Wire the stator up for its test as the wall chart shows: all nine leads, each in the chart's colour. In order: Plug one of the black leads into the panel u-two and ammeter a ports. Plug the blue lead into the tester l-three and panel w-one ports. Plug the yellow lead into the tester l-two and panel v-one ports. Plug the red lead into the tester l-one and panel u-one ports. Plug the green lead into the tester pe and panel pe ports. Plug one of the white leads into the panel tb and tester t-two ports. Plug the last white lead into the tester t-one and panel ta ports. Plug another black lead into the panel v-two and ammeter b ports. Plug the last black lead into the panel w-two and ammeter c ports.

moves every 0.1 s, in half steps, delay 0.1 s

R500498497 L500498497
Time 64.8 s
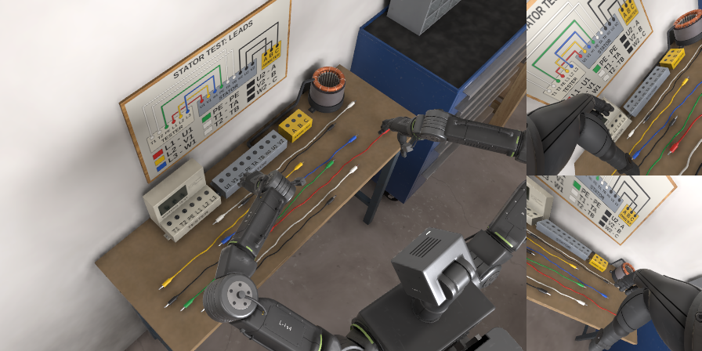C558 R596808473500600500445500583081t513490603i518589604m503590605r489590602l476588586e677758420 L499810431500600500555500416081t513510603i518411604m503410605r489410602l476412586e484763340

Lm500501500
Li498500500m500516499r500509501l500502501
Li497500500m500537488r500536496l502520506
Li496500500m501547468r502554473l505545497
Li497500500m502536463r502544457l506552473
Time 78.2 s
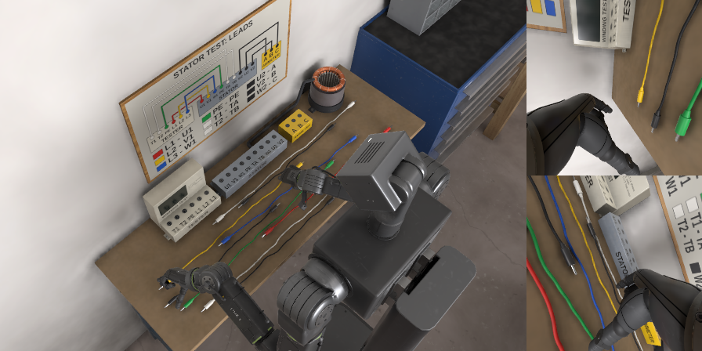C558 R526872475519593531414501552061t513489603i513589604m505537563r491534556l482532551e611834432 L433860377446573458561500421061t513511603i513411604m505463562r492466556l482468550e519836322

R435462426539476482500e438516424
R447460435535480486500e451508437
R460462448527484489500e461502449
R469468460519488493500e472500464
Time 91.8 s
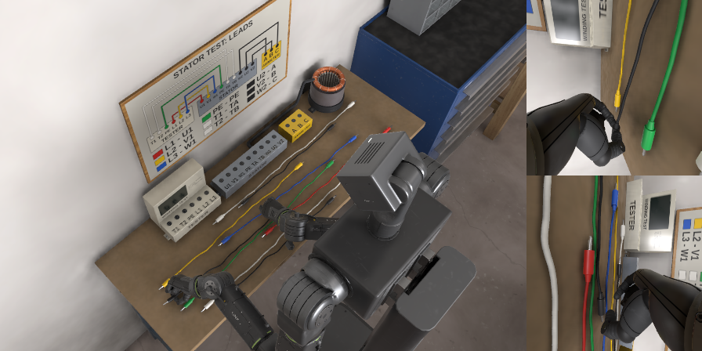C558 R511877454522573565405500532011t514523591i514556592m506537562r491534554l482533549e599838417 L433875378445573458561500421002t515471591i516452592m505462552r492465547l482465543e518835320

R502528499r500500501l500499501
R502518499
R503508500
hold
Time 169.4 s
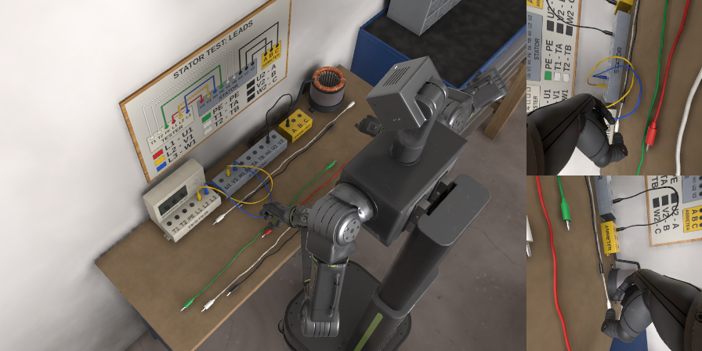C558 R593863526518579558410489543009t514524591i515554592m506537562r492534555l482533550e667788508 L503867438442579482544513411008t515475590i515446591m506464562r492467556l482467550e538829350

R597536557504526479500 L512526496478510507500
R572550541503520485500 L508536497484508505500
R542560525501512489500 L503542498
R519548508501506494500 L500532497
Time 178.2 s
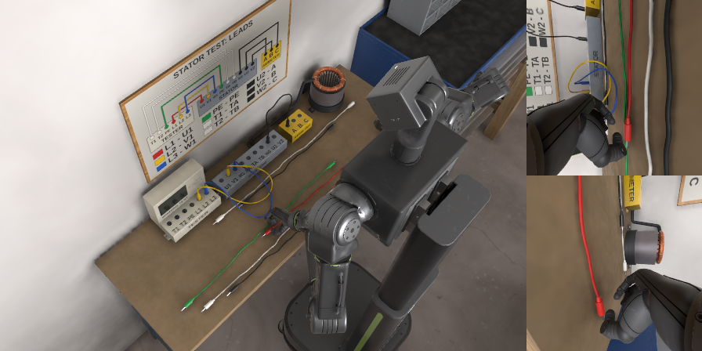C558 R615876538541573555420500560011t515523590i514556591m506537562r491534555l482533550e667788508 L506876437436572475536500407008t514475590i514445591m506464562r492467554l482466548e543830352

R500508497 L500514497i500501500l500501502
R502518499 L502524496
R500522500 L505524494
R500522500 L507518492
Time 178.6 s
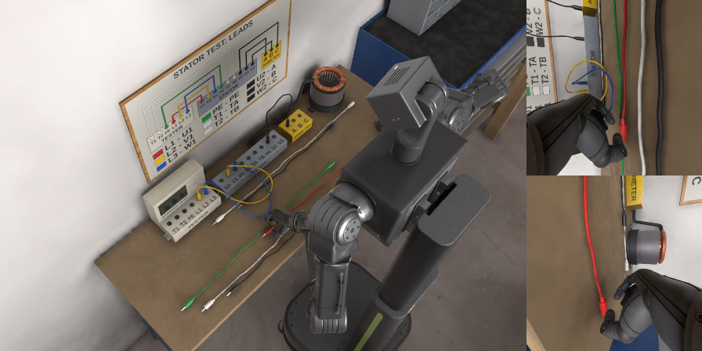C558 R615878538541573555420500560011t515523590i514555591m506537562r491534555l482533550e667789507 L506879436436572475536500407008t514476590i515446591m506464562r492466555l482467550e543831352

R499520498 L507516492
R499518498 L504516492
hold
L500506497
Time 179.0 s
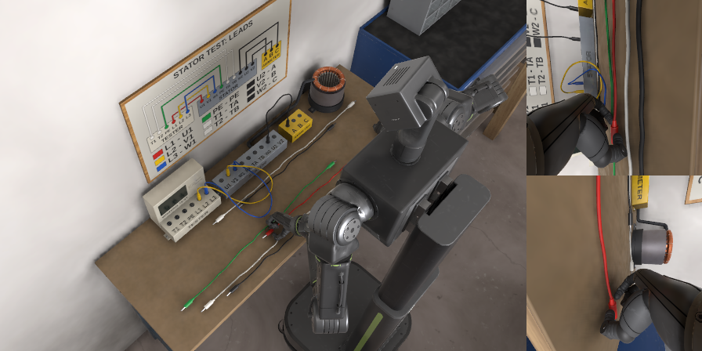C558 R615882538541573555420500560011t514523590i514556591m506537562r491534555l482533550e667793505 L507882435436572475536500407008t514476590i515446591m506464562r492466555l482467550e544830352

hold
Rt500500501 Lt501500501
Lt500498500i500502500
Rt500502501i500498501 L499504498t501494498i501506498m500500499r500500499l500500499
R500498500t501505500i501495500 L499500498t502487495i503513494m500500498r500500497l501500498
R500496500 L499496498t503480489i504520488m500500497
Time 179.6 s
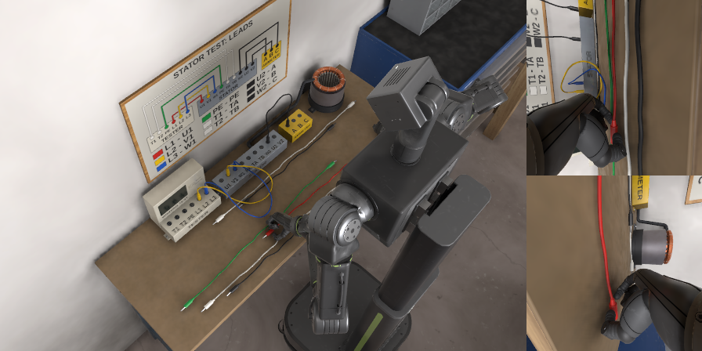C558 R615882538541573555420500560011t514523590i514555592m506537562r491534555l482533550e667793505 L507882435436572475536500407007t514474590i515445591m506464562r492466555l482467550e544830352

R502496499i501495500 Lt503481488i504520487l501500498
R502494499t500502500i500495500 L500496497t503481488m500500497r500500498l500500498
R500488497i500495500 L500490497t503482489i503518489r500500498
R500480497t500497500i500499500 L500480497t502485491i503515491m500500497r500500498l500500498
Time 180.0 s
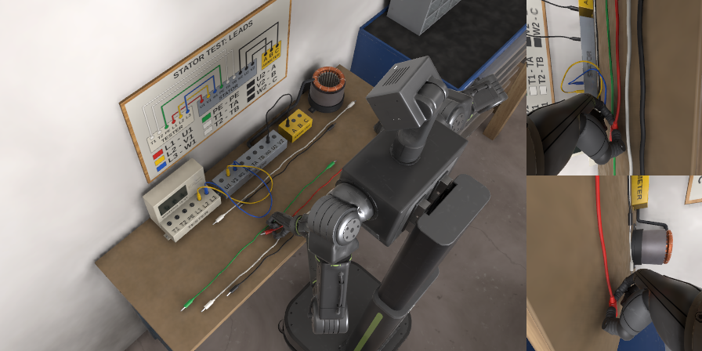C558 R615881538541573555420500560004t515527590i515551592m506537562r491534555l482533550e667792506 L507881435436573475536500407001t515470589i516449590m506464559r492466553l483467548e544830351

R495470494t501507496i502492495m500500499r500500499l500500499 L501470502t501490494i502511495r500500498e495500496
R494466492t502517490i503485489m500500497r500500497l500500498 L504466505t500491495i502509496m500500497r500500498l501499498
R492474493t503523485i505481484 L504474505t499491494r500500498
R496486495i504481485m500500497l500500498 Li500509495m500500498r499499498l500499498
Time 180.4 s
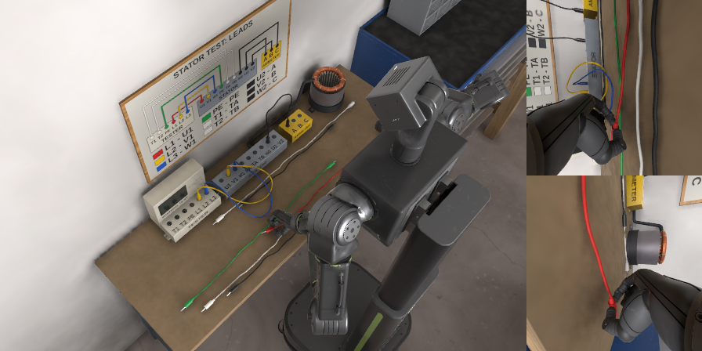C558 R615877537541573555420500560003t515527590i516548591m506537561r492534554l482533549e667789507 L508877436436573475536500407000t516470590i517450591m506464556r492466550l482467545e543830351

Rt503524484i504479484m500500497r500500498l501500498
Rt504524484r500500498
Rm500500497r500500498l500500498 Lm500499499r500499499l500499499
R494498495t504523483i505478482r500500498l500500498 L496498498503500500500
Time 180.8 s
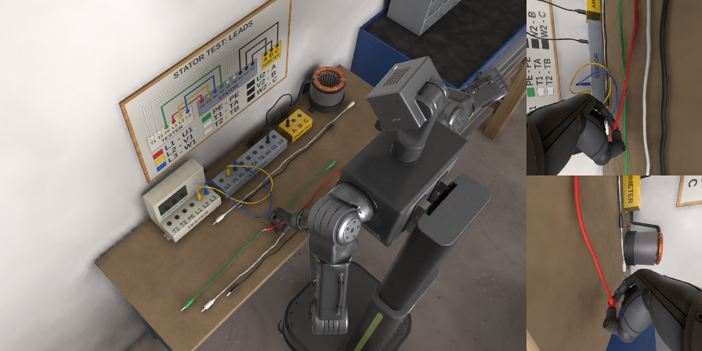C558 R615875537541573555420500560002t514528591i516548592m506537557r492534552l483533547e668788508 L508875436436572475536500407001t515470590i515450591m506464554r491466548l482466544e543830351

R463486475501492507500 L479480499511494501500
R430474455501482514500m500500498r500501498l500501498 L457462500522490503500
R408466440502474522500 L442448500531486504500
R400464436502472522500 L437446501535486506500
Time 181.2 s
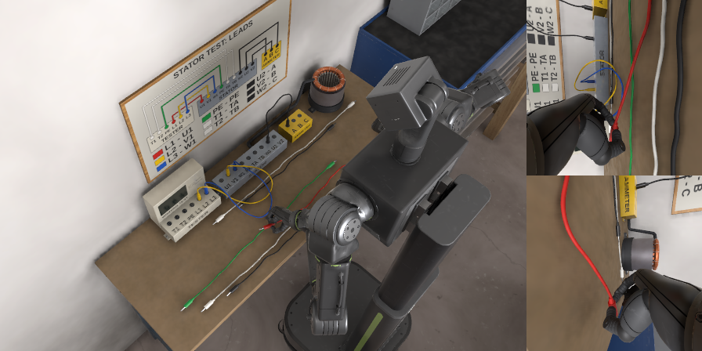C558 R609873534536574557417497556002t515528591i516548592m506537555r492534549l482534544e667790507 L505872436436574477539506408001t515470590i515450591m506463553r492465547l482465543e543830350

R400464436502472522500m500501498r500501499l500501499 L440444501535486506500t502489494i502510494r500499500
R400464436502472522500 L442446500535484503500t502487493i502512493
R400464436502472522500 L445450497533484500500t502488493
R400464436500472523500e479544486 L451454495533484497500t501490495i500509495m500499499r500499499
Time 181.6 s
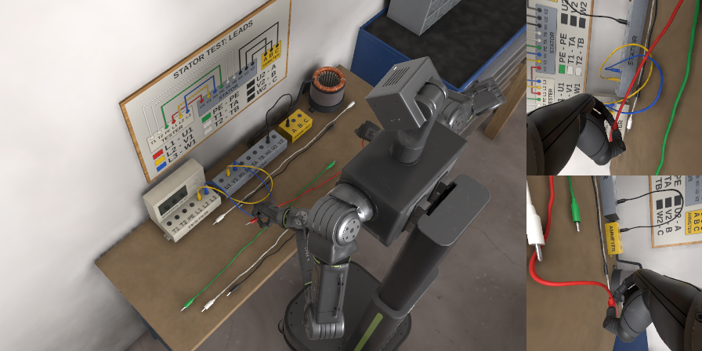C558 R590867523515577562410485541002t515528591i516548592m506538553r492535548l482535543e666796504 L494862437436576488547526416001t515470590i517450591m506463553r492464547l482465543e540829348

R398464437500472523500r500501499e475546487 L457458493534484494500t502492496i495508495
R401464437500472523500e471546485 L460462491534484491500t501493497i496506497
R400464436500474523500e467550483 L464464490533486490500t501494498i500506498
R400466436496474521500 L466466489531486488500m500500501
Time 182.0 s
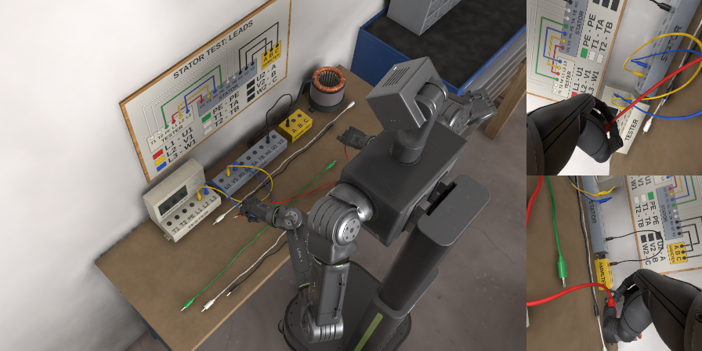C558 R571861511494578563407473525002t515528591i516548592m506538552r492536547l482535543e662804501 L486854437440580498556540428000t515464587i517456588m506462552r492463546l482465543e538828346

R401468435487476520500 L469468489530486487500t502493497i501507497e493494491
R400468433481478517500 L470470488530486487500i499507496e494494492
R402468432474480515500 L473472488530486487500t501492496e497494492
R402468429470480513500 L473472488532484486500i498507496
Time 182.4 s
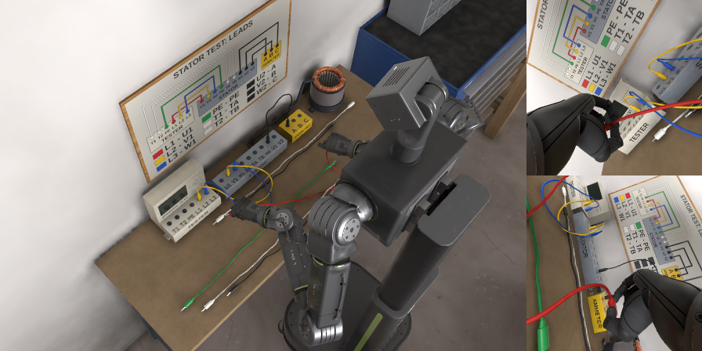C558 R553855500476579556408463514002t515528591i516548592m506538552r492536547l482535543e654814499 L480849435446584509566548442000t515464588i519457590m506462553r492463546l482465543e537826344

R402468429466480511500 L473472488531484484500i499508496
R402470429463480511500 L471474489531486484500t502492496
R403470431463482511500e413534502 L471476492529486485500t502491495
R405470429463482511500 L469476496529486485500i500509495
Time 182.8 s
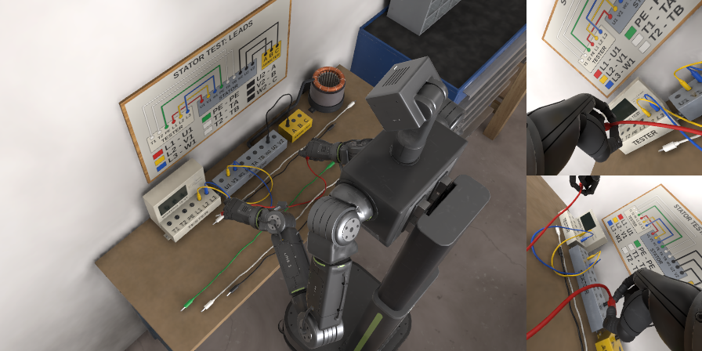C558 R534850487465586536410459511002t515528591i516548592m506538552r492536547l482535543e641822497 L475844434454586521576550458000t514464589i518457590m506462553r492463546l482465543e537826343

R405470429465482510500 L467476500529484482500
R403470431465482510500 L467478503529484482500
R403472431462480509500 L465480510529484482500t503490494i501509494
R403472431462482509500 L461484515528484484500
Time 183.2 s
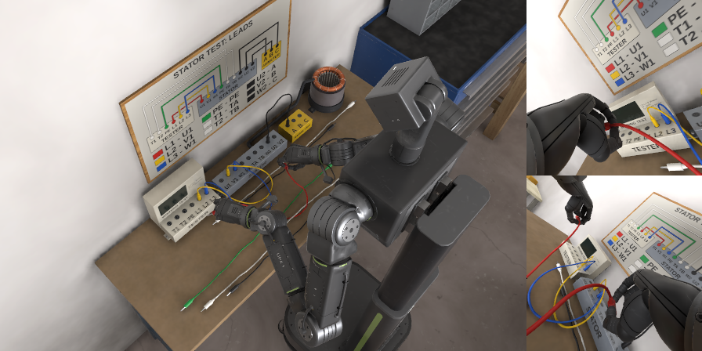C558 R517845474457589513411456511002t515528591i516548592m506538552r492536547l482535543e624827496 L469840434461586533584548475000t514464589i517457591m506462553r492463546l482465543e536827345

R402472442461482508500e402500497 L460486523527484482500e473518541
R402472455460486503500e401488506 L455488530525484480500e467518548
R404472481459488496500e403474519 L453490537526484478500
R410474504457492490500e410464527 L451492541526484478500
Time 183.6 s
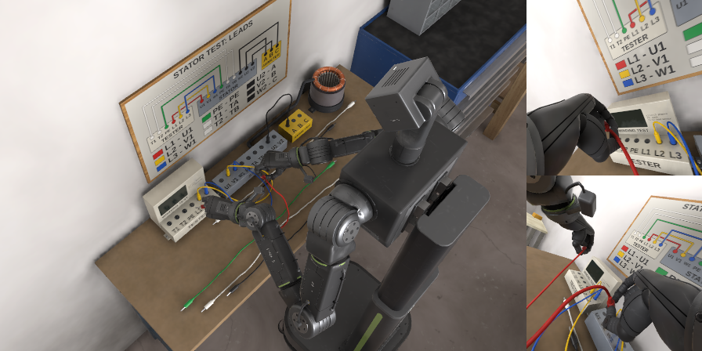C558 R498840462453587487412455513002t515528591i516547592m506538552r492536547l482535543e607828495 L462838438467584544591540491000t513464589i516457591m506462553r492463546l482465543e532830352

R417476526458494485500 L452492542526484478500t504487492i503511492
R423478542458496482500 L453492541525484480500t504485491i503513491
R425478548460498481500 L455496540525484480500t505483489i504515489
R427480549460498481500t503519487i504483487 L458504537524484479500t505481486i504517486
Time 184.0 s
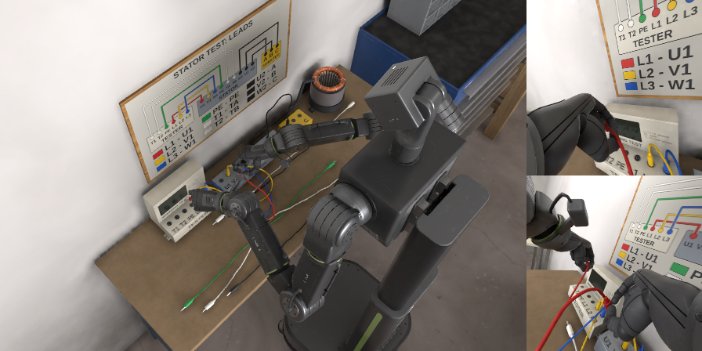C558 R483836464462585463408466519000t516534588i517541588m506538552r492536547l482535543e591821501 L452836446474580554596527506000t513464589i516457591m506462553r492463546l482465543e527834365

R431490548461498479500 L463516534524482479500t506479484i505519483
R445498540468500482500i504482487 L471520525521484481500t506478483i505520482
R470502526480502487500t503521485i505481484
Rt503522484
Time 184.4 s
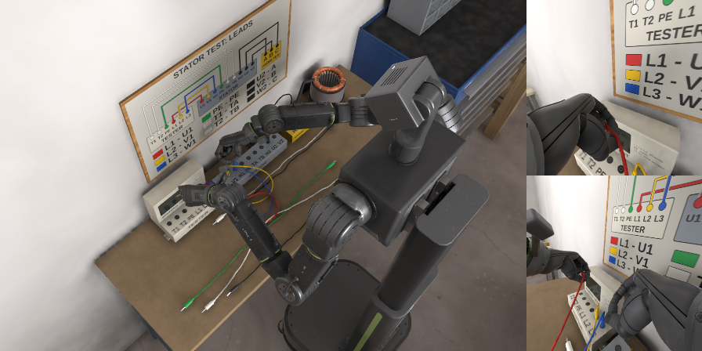C558 R470834472473578443404483523000t516534589i517541590m506538552r492536547l482535543e578811504 L445839453478574563597512519000t513463590i516457591m506462553r492463546l482465543e525835376

hold
Rt503518487i504485487m500501499r499501499l500501499
Rt502513491i503489491m500501498r499501498
Rt501508494i502493494l500501498
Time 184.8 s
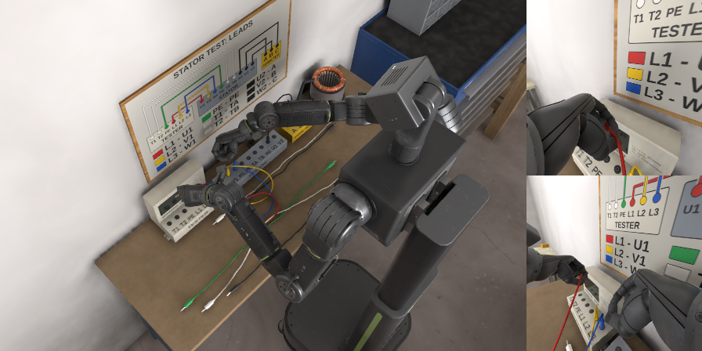C558 R469834473474576441404486524000t515535590i516541591m506538552r492536547l482535543e577810504 L444839454479574564597510521000t513463590i516457591m506462553r492463546l482465543e525835377

Rt500504496i501497497m500501498r500501498
Rt499499499i500502500m500500499l500500499
Rm500499502r500500501l501499502
R506496498501500502500t499499500i500501501m500499504r500499503 L505498496
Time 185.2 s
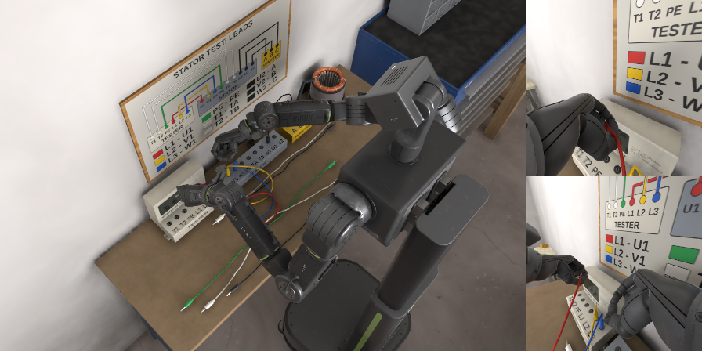C558 R469834473474576441404486525000t515533589i517542590m506539550r491537545l481536541e577810504 L444839454479574564597510521000t513463590i516457591m506462553r492463546l482465543e525835377

R523492500509502508500t500498500i500503501m500498505 L512502483488506504500
R543484500518504517500t500493501i499509502m500498506r500498505l501498504 L521504466475514510500
R561478501524506524500t500491501i498512501m499500505r500499505l500499504 L529506452464518513500
R567474499525506526500t500492501m499500505r500499504l500499503 L531506448463520514500t506480485i505519484
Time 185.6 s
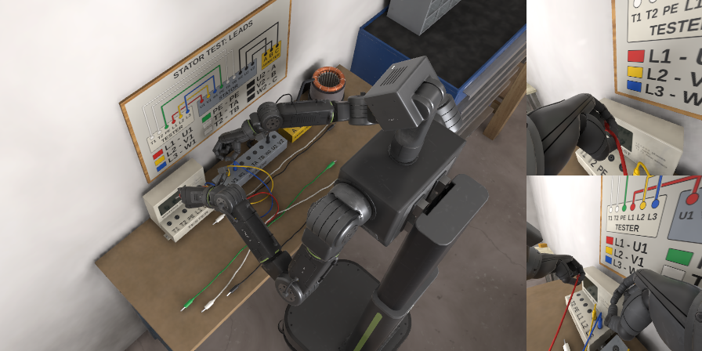C558 R471833473470578445405481525000t515531589i516546591m506537555r491535548l482535544e581812505 L446840451479577560598514517000t513463590i516457591m506462553r492463546l482465543e525835373

R575476502527508525500m500500505 L530510447463520514500t506478482i505521481
R579480507527510522500t500499500r500500502l500500501 L526512449463520514500t506479484i505520483
R589488517526512518500l500500501 L524516449461520512500t505483488i504517487m500500499
R598492523524516514500i500499500m500500501r500500502l500500501 L519518450461520512500t504487492i503513491m500500498l500500499
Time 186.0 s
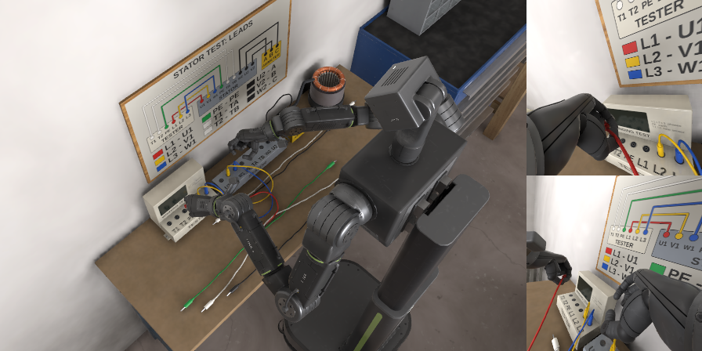C558 R482829474457580458410465525011t514523590i515556592m505536561r492534552l482534547e595818506 L450842442478586545597523502000t513463590i516457592m506462553r492463546l482465543e524832361

R604498530519518508500l500500501 L514522449461522512500t504488492m500500499e480468435
R606500532516520505500l500500501 L508526448464522513500t504486490i503514489
R605504535515520503500t500501501i500499500r500499501 L502530448464524513500t505484488i504516487m500500501l500500501
R603504534515520503500 L500534447463524511500t505482486i504518485l500500501
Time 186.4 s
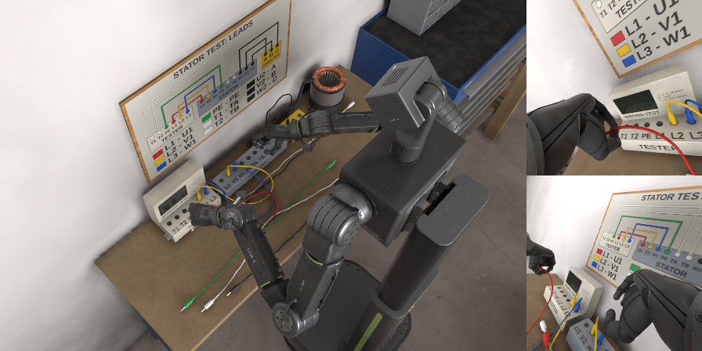C558 R502828480446581477416453529010t514524590i515555592m505536562r492534554l481534548e614823504 L453846431475594525593530481000t513463590i516457592m506462552r492463546l482465542e522827350

R604506536514520502500t500501500l501500501 L498536448463524511500t506480484i505520483
R604506536516522501500e611482483 L497538447463522511500t506478482i505521481
R604506536516522501500e612474479 L495538448464522513500
R604506536516520501500l500499501 L494538449464524513500
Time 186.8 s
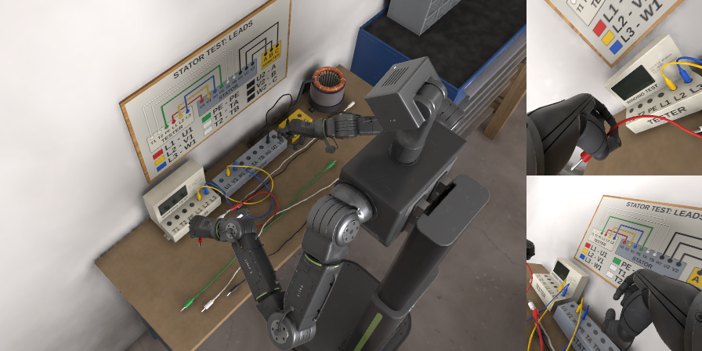C558 R520829487443582491421449535008t514525591i515554592m505536562r492534555l482534549e635822501 L452853421470595507587530460000t513463590i516457592m506462552r492463546l481465543e519820340

R602508540514520499500 L492538451463524511500
R599510543513520497500 L489540453463522511500
R595514548512520496500 L481540456465522510500
R593518555511520491500 L478542459465522510500
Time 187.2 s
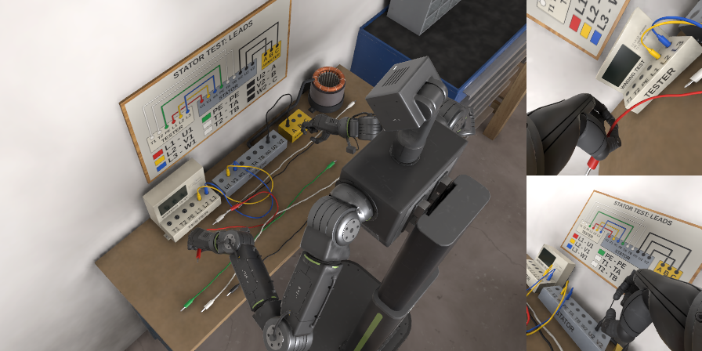C558 R538829494443582505426445539008t514525590i515554592m505536562r492534555l482533550e654814496 L450860411463592490577525442000t513463590i516457592m506462552r492463546l481465543e516813334

R591520559510518490500 L473542462466522508500
R589520560510518490500e571430483 L473544465466522509500
R590520557510520490500e564432478 L469542466468520507500
R591518556510520490500 L469542466468520507500
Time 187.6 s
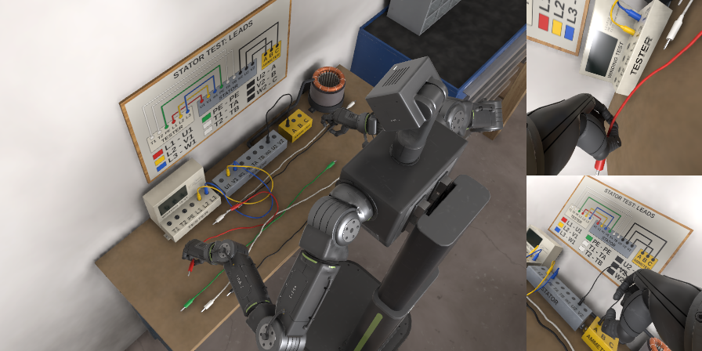C558 R553832503447583515428446543008t514525590i515554592m505536562r492534555l482533550e669802493 L446867405456587478568517429000t513463590i516457592m506462552r492463546l481465543e511810333

R591518556511520489500 L470538468472518506500
R592518557511520489500 L474536470476516506500
R592518557511520489500 L476530473482510503500
R594518559510520490500 L480526475488506501500
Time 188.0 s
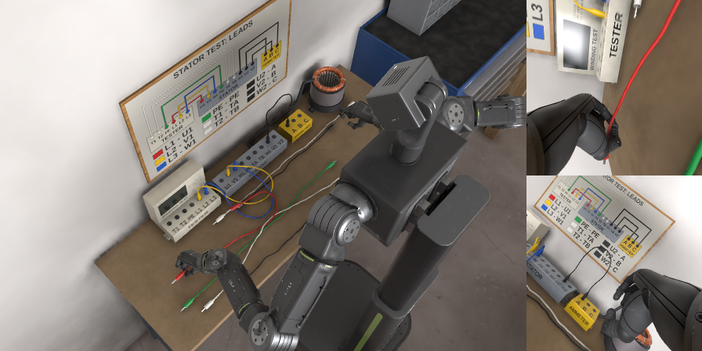C558 R571835515455585527430448549008t514525590i515554592m505536562r492534555l482533550e679791486 L439875398448579467557504418000t513463590i516457592m506462552r492463546l481465543e507808334

R594518559509520488500 L480520477
R590520557509520488500 L480518477
R565514541507514492500 L485512484t506481485i505518484r499500500
R534508522 L494506492t505484487i504516487m500500499r499500499l500499499
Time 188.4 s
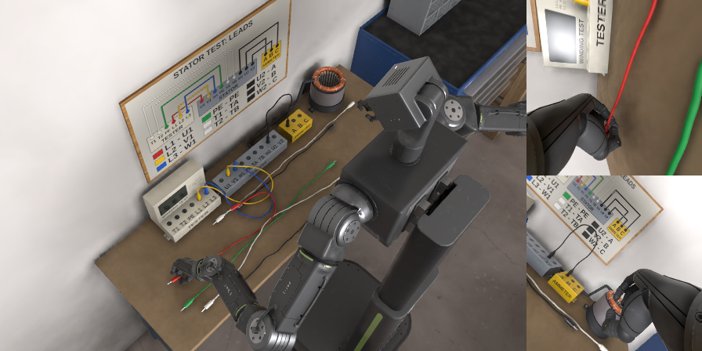C558 R585838524463586535432449553008t514525590i515554592m505536562r492534555l482533550e685786475 L436879394447577465555500417000t513463590i516457592m506462552r492463546l481465543e506808335

R513504507503504498500 Lt504488491i503512491m500499498r500499498
R504502502 Lt503492493i503508493r500499498l500499498
Lt502497497i502504497m500499498r500499498
Lt501501499i501500499m500501500r500499500
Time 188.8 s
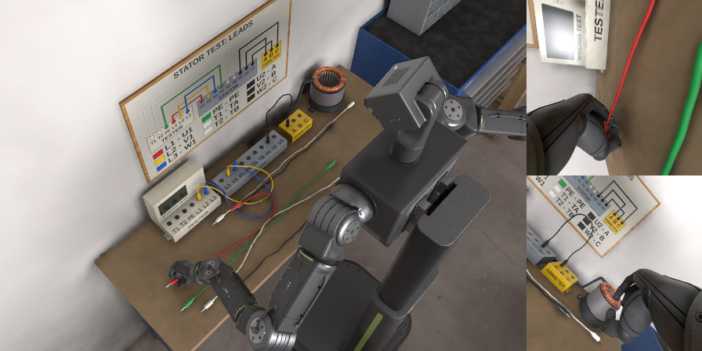C558 R591839528467586539433449555008t514525590i515554592m505536562r492534555l482533550e686786472 L434881392447577465555500417000t513463590i516457592m506461551r491463545l481464542e506808335

Lm500502503r500501502l501501502
Lt501500499m500502504r500501504l501502503
R503500500 L501500502m500501505r500502504l501502504
Lr500501503
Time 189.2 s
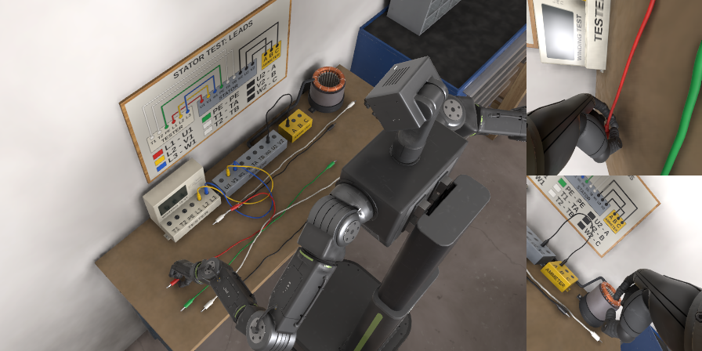C558 R591839528467586539433449555008t514525590i515554592m505536562r492534555l482533550e686786472 L434881393447577465555500417000t513465589i517456591m506462552r492464546l481464542e506808335

Lm500500503r500501502l501501502
hold
R500500500 Lr500500501
Lt502491495i502508495l500500501
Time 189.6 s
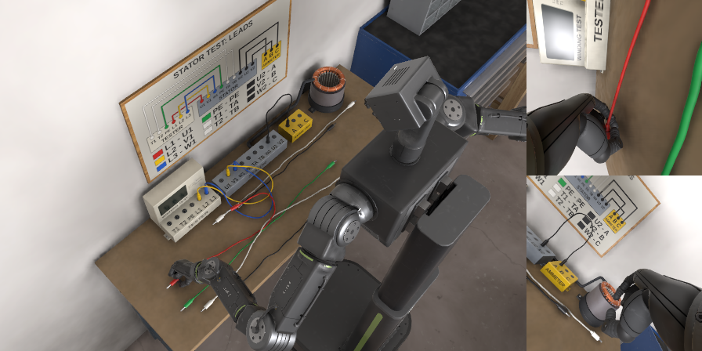C558 R592839528467586539433449555008t514525590i515554592m505536562r492534555l482533550e686786472 L435881393447577465555500417000t514466589i517456591m506463556r492465550l482466545e506808335

Lt504483488i504515488
hold
Lt501494494i502504495m500500502r500500501l500500501
Lt500509500i500489501r500500502l500501503
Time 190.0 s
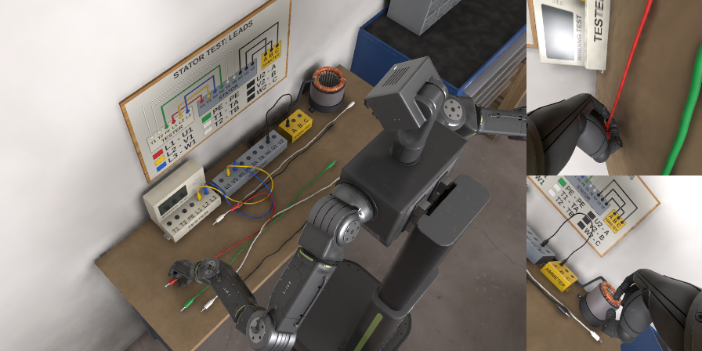C558 R591840528467586539433449555008t514525590i515554592m505536562r492534555l482533550e686786472 L434881393447577465555500417000t514465589i516457590m506463557r492465551l482466546e506808335

Lt499518501i498481502m499500505l500501503
Lr500500502l500500503
Li497490501
Lt500503500i498498500r500500502
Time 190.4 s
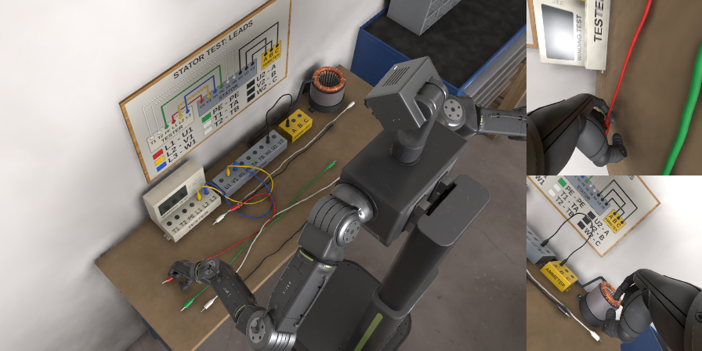C558 R591840528467586539433449555008t514525590i515554592m505536562r492534555l482533550e686786472 L434881393447577465555500417014t514479590i516442592m505463561r492465553l482467549e506808335

Li499501500
Lt500499500i499502500
Li500502500r500501501
Li500502500m501501501
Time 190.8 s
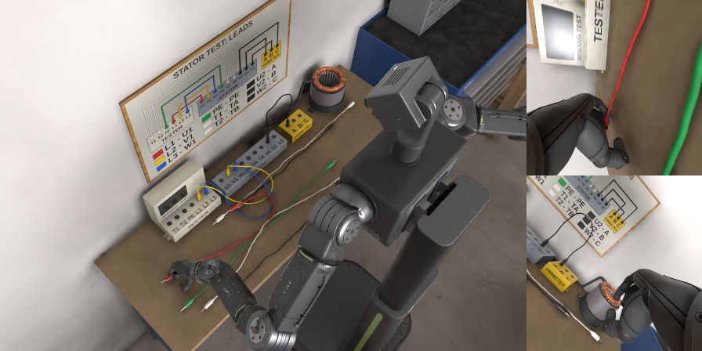C558 R591840528467586539433449555008t514525590i515554592m505536562r492534555l482533550e686786472 L434881393447577465555500417018t513482590i514440592m505463562r492465555l482467550e506808335

Lt501499501i500502500
Li500502499
Lt501499500i500502499
Lt500499500
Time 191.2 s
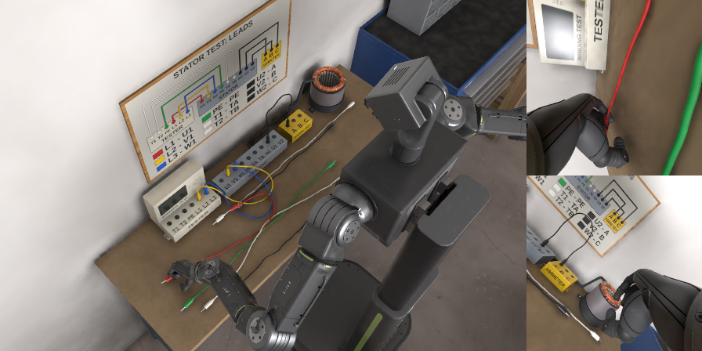C558 R591840528467586539433449555008t514525590i515554592m505536562r492534555l482533550e686786472 L434881393447577465555500417015t514481591i514442592m506464563r492466555l482467550e506808335

hold
L503500500
Lm499499500
L502498499500500503500i499500500
